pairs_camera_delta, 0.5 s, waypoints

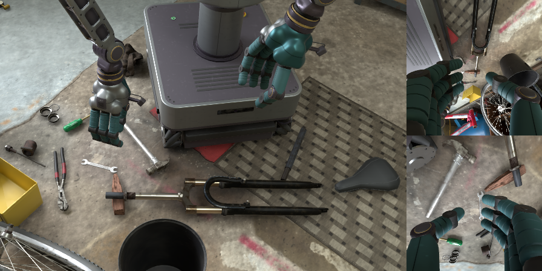R -324 -10 1609, -8 76 65, -31 60 -74, 44, tips 0 -41 232, 37 31 235, 0 31 235, -37 31 235. L 161 -134 1293, -35 65 68, 15 75 -64, 59, tips 0 45 232, 37 -41 234, 0 -42 235, -37 -41 234. Camera 1402, 7 -64 -76

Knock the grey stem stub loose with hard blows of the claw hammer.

R: position x=+3 y=-16 z=+26 rotation rx=+2.0 ry=+7.5 rz=+6.8 grip=-12 thumb thumb_x=+0 thumb_y=+10 thumb_z=-2 index index_x=+0 index_y=-3 index_z=-1 middle middle_x=+0 middle_y=-4 middle_z=-1 ring ring_x=+0 ring_y=-3 ring_z=-1 | L: position x=+0 y=+0 z=+0 grip=+1 thumb thumb_x=+0 thumb_y=+1 thumb_z=+0 index index_x=+0 index_y=+0 index_z=+0 middle middle_x=+0 middle_y=+0 middle_z=+0 ring ring_x=+0 ring_y=+0 ring_z=+0
